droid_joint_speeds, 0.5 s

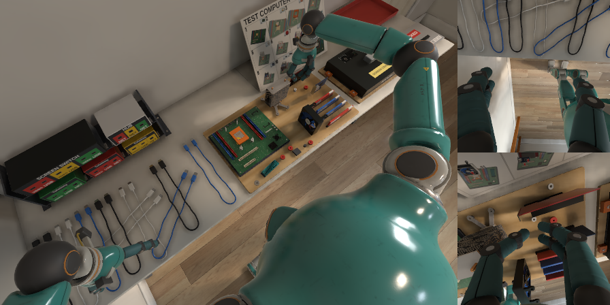R joints 89 79 -69 77 93 -87 124, 552 -437 95, -1 -5 -100, -25 -97 5, 13, tips 0 -16 146, 12 14 147, -12 14 147. L joints 53 137 -31 131 -53 71 -65, 303 384 218, 0 0 -100, 0 -100 0, 126, tips 0 75 145, 12 -74 147, -12 -74 147. Torso joints 427. Base. Camera 153 154 795, 38 -21 -90, -58 -81 -5

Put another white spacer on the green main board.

[-0.19, -0.10, -0.03, -0.04, -0.09, 0.21, 0.01, 0.90, 0.000, 0.000, 0.000, 0.000, 0.000, 0.000, 0.000, 0.000, 0.000, 0.00, 0.00, 0.00, 0.00, 0.00, 0.00, 0.00, 0.00, 0.000, 0.000, 0.000, 0.000, 0.000, 0.000, 0.000, 0.000, 0.000, 0.000, 0.000, 0.000, 0.000]
